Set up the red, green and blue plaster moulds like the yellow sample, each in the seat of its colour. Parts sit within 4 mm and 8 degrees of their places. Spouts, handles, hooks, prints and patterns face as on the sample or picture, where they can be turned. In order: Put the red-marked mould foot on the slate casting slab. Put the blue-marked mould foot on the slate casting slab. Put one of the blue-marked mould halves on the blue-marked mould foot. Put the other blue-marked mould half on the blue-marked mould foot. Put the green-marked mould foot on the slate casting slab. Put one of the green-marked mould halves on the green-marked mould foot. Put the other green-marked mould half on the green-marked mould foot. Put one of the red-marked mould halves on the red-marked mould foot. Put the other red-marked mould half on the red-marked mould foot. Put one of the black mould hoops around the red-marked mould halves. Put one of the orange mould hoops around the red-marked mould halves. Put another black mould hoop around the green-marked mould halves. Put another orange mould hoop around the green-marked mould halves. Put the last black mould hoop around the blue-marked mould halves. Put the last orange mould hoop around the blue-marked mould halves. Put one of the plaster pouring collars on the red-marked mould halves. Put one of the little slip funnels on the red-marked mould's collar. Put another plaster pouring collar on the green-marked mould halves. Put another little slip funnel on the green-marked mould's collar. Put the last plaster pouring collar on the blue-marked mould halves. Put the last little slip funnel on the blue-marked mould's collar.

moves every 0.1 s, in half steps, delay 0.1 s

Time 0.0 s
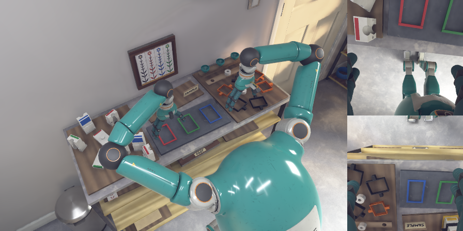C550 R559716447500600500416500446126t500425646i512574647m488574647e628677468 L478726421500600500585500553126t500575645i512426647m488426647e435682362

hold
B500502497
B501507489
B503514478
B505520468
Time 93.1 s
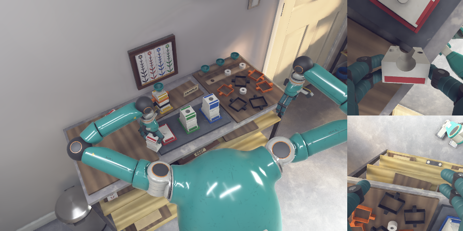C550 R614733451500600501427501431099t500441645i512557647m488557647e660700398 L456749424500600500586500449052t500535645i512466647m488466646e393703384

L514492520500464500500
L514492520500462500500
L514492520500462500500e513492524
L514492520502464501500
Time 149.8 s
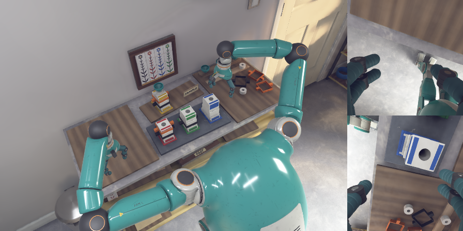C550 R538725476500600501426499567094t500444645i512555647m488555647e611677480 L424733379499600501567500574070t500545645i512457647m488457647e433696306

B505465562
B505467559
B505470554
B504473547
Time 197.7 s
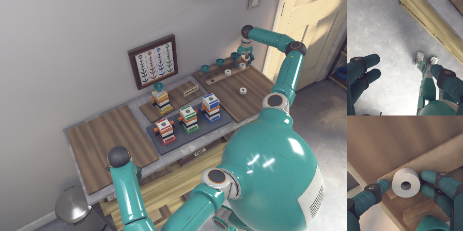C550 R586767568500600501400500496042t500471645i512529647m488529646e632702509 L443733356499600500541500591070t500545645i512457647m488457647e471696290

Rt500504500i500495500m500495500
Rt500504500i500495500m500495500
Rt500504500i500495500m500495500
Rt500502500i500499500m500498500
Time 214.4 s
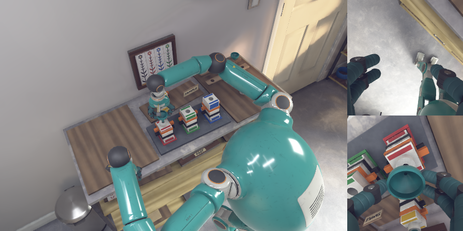C550 R468732446499599514400500496045t500468645i512531646m488530646e532685475 L443733356499600500541500591070t500545645i512457647m488457647e471696290

R500502500
R500506500498500499500
R499506502
R497506501498500499500
R498506499
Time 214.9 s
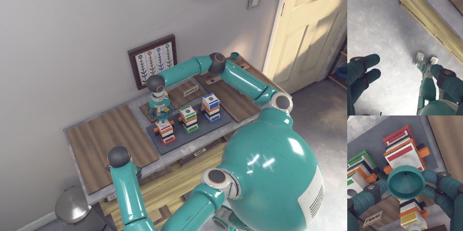C550 R468733446500599514400500495045t500468645i512531646m488530646e532686476 L443733356499600500541500591070t500545645i512457647m488457647e471696290

R501508498
R500508500
R500510500
R500512500
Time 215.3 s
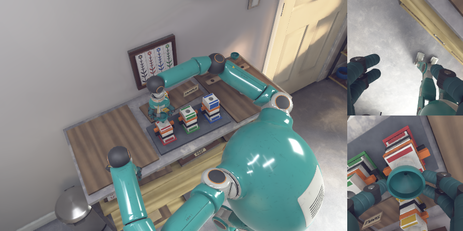C550 R468734446500599513400500496045t500468645i512531646m488530646e531687476 L443733356499600500541500591070t500545645i512457647m488457647e471696290

R500514500
R500514500
R500512500
R500508500
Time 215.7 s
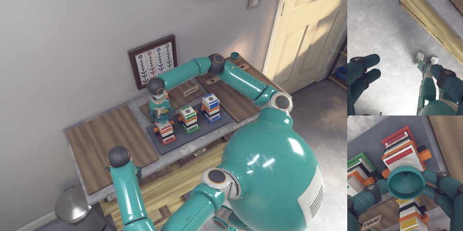C550 R468738446500599513400500495045t500468645i512531646m488530646e531688477 L443733356499600500541500591070t500545645i512457647m488457647e471696290

R500504500
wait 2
Rt500506499i500496499m500496499
Rt500499500i500499500m500499500
Rt500498500i500502500m500502500
Rt500497500i500503500m500503500
Rt500497500i500504500m500504500
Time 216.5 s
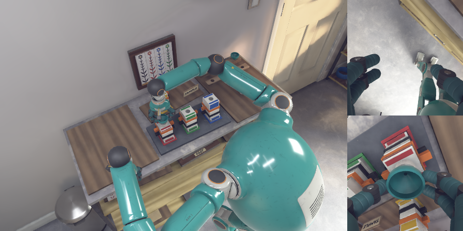C550 R468738446500599513400500496048t500467645i512532646m488531646e531689477 L443733356499600500541500591070t500545645i512457647m488457647e471696290

Rt500494500i500506500m500507500
hold
Ri500504500
hold
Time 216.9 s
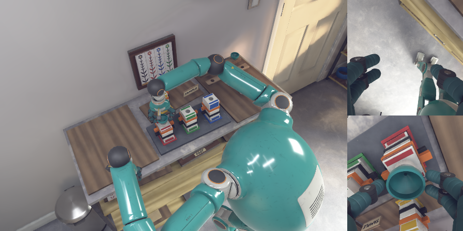C550 R468738446500599513400500496058t500462645i512537646m488537646e531689477 L443733356499600500541500591070t500545645i512457647m488457647e471696290

hold
R501488503
R504468506
R512458513
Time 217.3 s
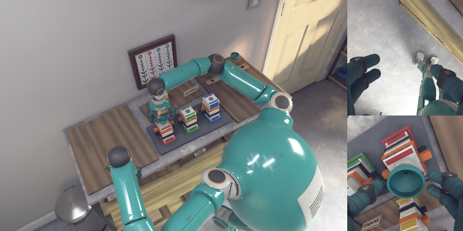C550 R468737446500599513400500495061t500460645i512539646m488539646e531688477 L443733356499600500541500591070t500545645i512457647m488457647e471696290

R522462527
R537474545498500499500
R553484561e555490561
R565496574496500499500e568494572
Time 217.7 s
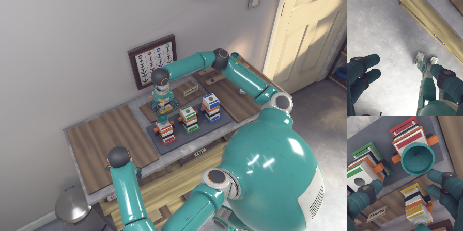C550 R474729453499599512400500495061t500460645i512539646m488539646e536685482 L443733356499600500541500591070t500545645i512457647m488457647e471696290

R569506581e576504575
R572514584498500499500e578514574
R573518583496500499500e586514568
R572520584
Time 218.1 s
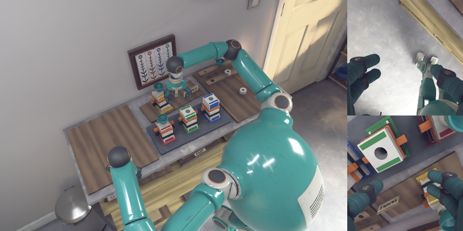C550 R489731470499599511400500495061t500460645i512539646m488539646e552686498 L443733356499600500541500591070t500545645i512457647m488457647e471696290

R571522582498500499500
R571520582498500499500
R572520584496500499500
R572522584
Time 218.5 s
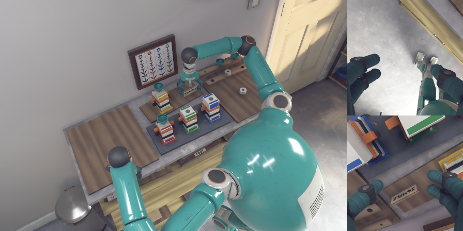C550 R505736488499600508400500495061t500460645i512539646m488539646e571690510 L443733356499600500541500591070t500545645i512457647m488457647e471696290

R571522582498500499500e592514521
R571522582498500499500
R571520582496500499500
R573522583
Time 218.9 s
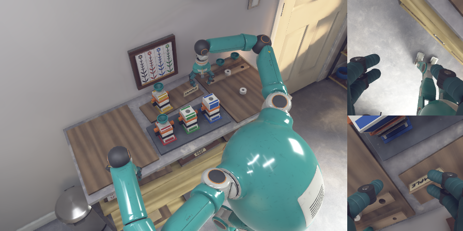C550 R520740506499600506400500495061t500460645i512539646m488539646e591694515 L443733356499600500541500591070t500545645i512457647m488457647e471696290

R572522584498500499500
R573522583497500501500
R571522582
R571522582498500499500
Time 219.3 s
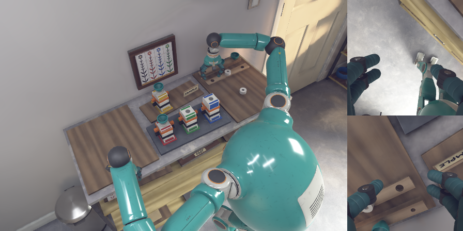C550 R536745524499600503400499495061t500460645i512539646m488539646e608698515 L443733356499600500541500591070t500545645i512457647m488457647e471696290

R573524583
R571526582498500499500
R569530581498500499500
R564534573498500499500e527500490
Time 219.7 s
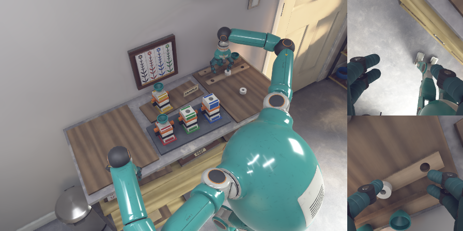C550 R551750542499600501400499495061t500460645i512539646m488539646e619700513 L443733356499600500541500591070t500545645i512457647m488457647e471696290

R555538561498500499500
R540538544
R525540526
R511530512
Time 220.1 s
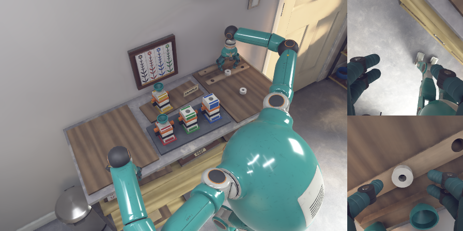C550 R561759553499600500400499495061t500460645i512539646m488539646e623701512 L443733356499600500541500591070t500545645i512457647m488457647e471696290

R502514505
hold
R500500500
hold
R501508498t500501500i500499500m500499500
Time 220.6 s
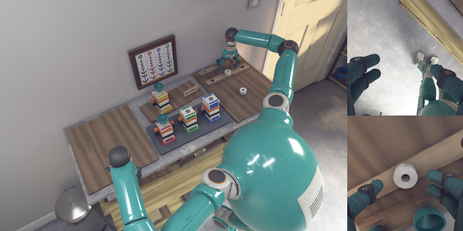C550 R562761555500600500400500495061t500460645i512539646m488539646e624702512 L443733356499600500541500591070t500545645i512457647m488457647e471696290

R501520498t500505500i500497500m500497500
R500528500t500503500
R500526500t500503500
R500518500t500507500i500494500m500494500
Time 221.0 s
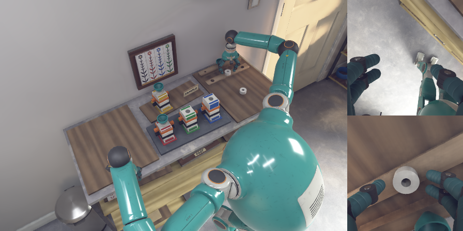C550 R562766554500600500400500495056t500463645i512537646m488536646e624703512 L443733356499600500541500591070t500545645i512457647m488457647e471696290

Rt500501500i500499500m500499500
Rt500505500i500495500m500496500
Rt500498500i500501500m500501500
hold
Rt500504500i500495500m500495500
Rt500505500i500495500m500495500
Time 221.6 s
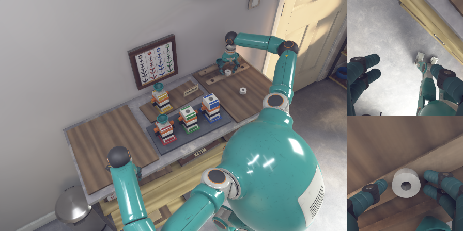C550 R562767554500600500400500495051t500466645i512534646m488534646e624703512 L443733356499600500541500591070t500545645i512457647m488457647e471696290

hold
Rt500505500i500495500m500495500
Rt500505500i500495500m500495500
hold
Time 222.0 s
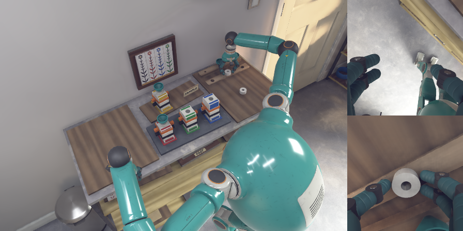C550 R562767554500600500400500495037t500473645i512527646m488527646e624703512 L443733356499600500541500591070t500545645i512457647m488457647e471696290

Rt500504500i500495500m500496500
Rt500499500i500495500m500496500
Rt500502500i500499500m500499500
Rt500509498i500495499m500495499
Rt500516495i500492497m500492497
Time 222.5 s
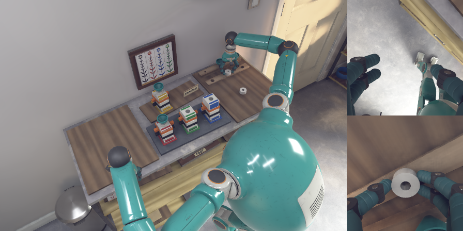C550 R562767554500600500400500495033t500474646i512524647m488524647e624703512 L443733356499600500541500591070t500545645i512457647m488457647e471696290

Rt500516495i500490497m500490497
Rt500516494i500488496m500488496
R498498499t500515495
R498492499i500487496
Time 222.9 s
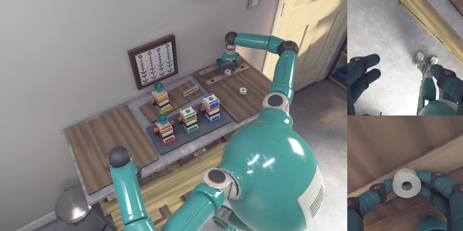C550 R562767554500600500400500495030t500477645i512524646m488524646e624703512 L443733356499600500541500591070t500545645i512457647m488457647e471696290

R500482500m500488497
R496470492
R486460480
R473456461
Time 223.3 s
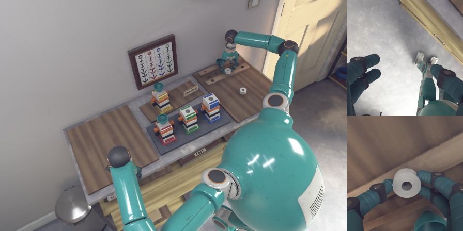C550 R561763553500600500400500495030t500477645i512524646m488524646e624702512 L443733356499600500541500591070t500545645i512457647m488457647e471696290

R458454443
R449456427
R444460419500502500500
R441464414
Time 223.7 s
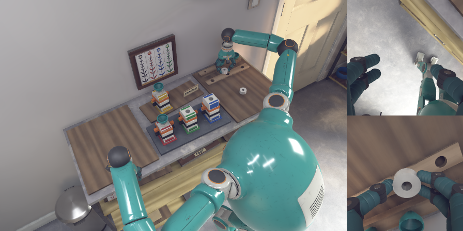C550 R554754542500600501400500495030t500477645i512524646m488524646e622701512 L443733356499600500541500591070t500545645i512457647m488457647e471696290

R440466411e463488508
R440468411e452484509
R439468413e451484508
R439470413e442484507
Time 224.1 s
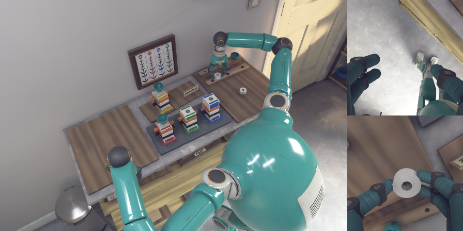C550 R541747524500600501400500496030t500477645i512524646m488524646e615698514 L443733356499600500541500591070t500545645i512457647m488457647e471696290

R438470411
R438470411
R438470411
R440470411
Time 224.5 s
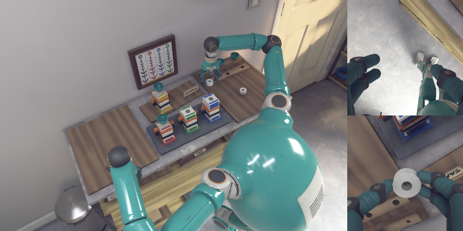C550 R528740504500600501400500496030t500477645i512524646m488524646e601695515 L443733356499600500541500591070t500545645i512457647m488457647e471696290

R440470411e420474487
R439474413e418470480
R440476411
R441482414
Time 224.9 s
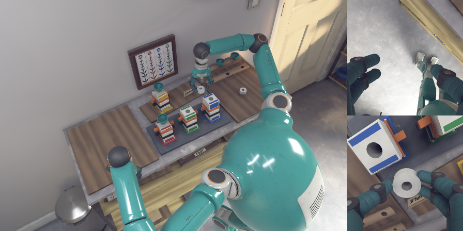C550 R515734486500600501400500496030t500477645i512524646m488524646e583690513 L443733356499600500541500591070t500545645i512457647m488457647e471696290

R445490420
R454498431
R462506444
R471518460e462496481
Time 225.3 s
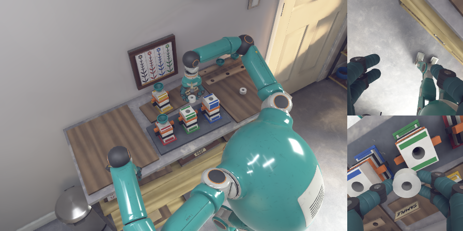C550 R503732467500600501400500496030t500477645i512524646m488524646e563687505 L443733356499600500541500591070t500545645i512457647m488457647e471696290

R481532474
R490536486
R496530492
R501518498
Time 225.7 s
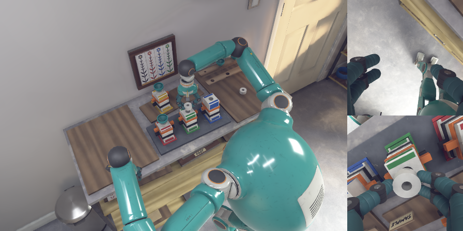C550 R499738462500600501400500496030t500477645i512524646m488524646e560688504 L443733356499600500541500591070t500545645i512457647m488457647e471696290

R502508501
hold
hold
R497502501
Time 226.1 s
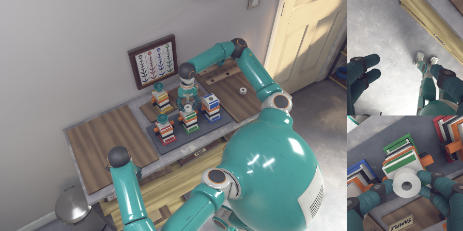C550 R499739462500600501400500496030t500477645i512524646m488524646e560689504 L443733356499600500541500591070t500545645i512457647m488457647e471696290

R497506503
R497508501
R499506502
R500506500
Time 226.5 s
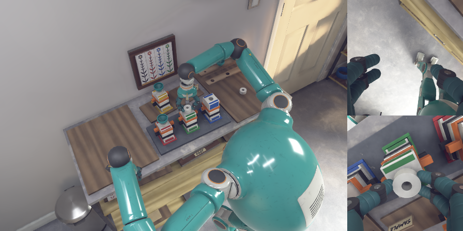C550 R499741462500600501400500496030t500477645i512524646m488524646e560689504 L443733356499600500541500591070t500545645i512457647m488457647e471696290

R500508500
R500508500
R500506500
R500506500
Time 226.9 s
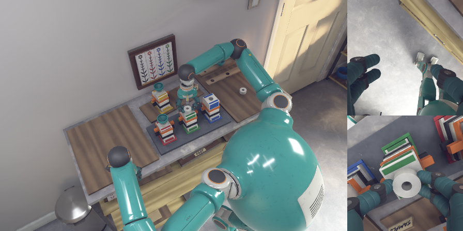C550 R499742462500600501400500496030t500477645i512524646m488524646e559690505 L443733356499600500541500591070t500545645i512457647m488457647e471696290

R500506500
R500504500
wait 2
Rt500507498i500494499m500494499
Rt500501500i500499500m500499500
Rt500499500i500502500m500501500
Rt500498500i500503500m500503500
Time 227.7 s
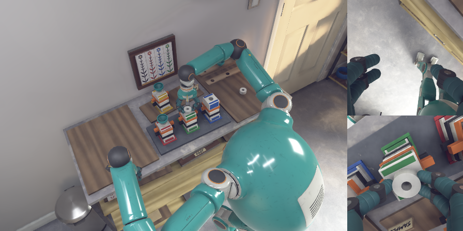C550 R499743462500600501400500496032t500476645i512524647m488525647e559690505 L443733356499600500541500591070t500545645i512457647m488457647e471696290

Rt500497500i500504500m500504500
Rt500491500i500508500m500508500
Rt500485500i500513500m500514500
Rm500511500
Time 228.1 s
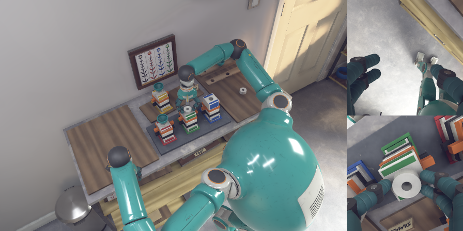C550 R499743462500600501400500496043t500470645i512530647m488530647e559691505 L443733356499600500541500591070t500545645i512457647m488457647e471696290

Ri500508500
Rm500503500
hold
Rt500499500
R502490501
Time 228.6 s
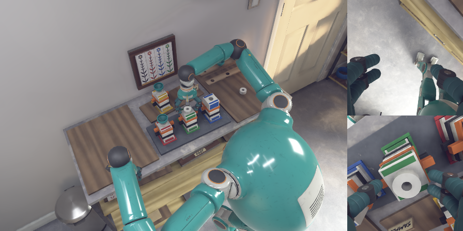C550 R499743462500600501400500496063t500459645i512540647m488540647e559691505 L443733356499600500541500591070t500545645i512457647m488457647e471696290

R501474503
R507466515
R515468535
R527476556
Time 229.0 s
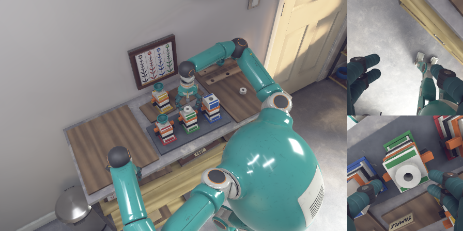C550 R500738464500600501400500496064t500459645i512540647m488540647e561689505 L443733356499600500541500591070t500545645i512457647m488457647e471696290

R538486575502500501500e564496524
R544494587
R546498594504500499500
R547504597504500499500
